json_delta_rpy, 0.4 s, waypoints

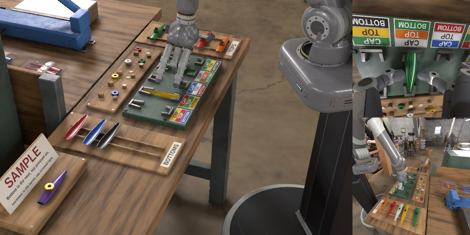R 411 -292 10, 11 7 -99, 55 83 12, 26, tips 0 -26 158, 30 122 159, 0 24 160, -30 124 157. Base. Camera 790 1213 976, -19 -78 -60, -97 23 1

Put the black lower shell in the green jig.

{"arm": {"position": {"x": 3.9, "y": 4.2, "z": 21.8}, "rotation": {"roll": 0.0, "pitch": 0.0, "yaw": -1.5}, "grip": 0.19, "thumb": {"thumb_x": 0.0, "thumb_y": -1.0, "thumb_z": 0.0}, "index": {"index_x": 0.0, "index_y": 4.0, "index_z": -3.9}, "middle": {"middle_x": 0.0, "middle_y": 2.0, "middle_z": 0.0}, "ring": {"ring_x": 0.0, "ring_y": 0.1, "ring_z": -0.2}}}
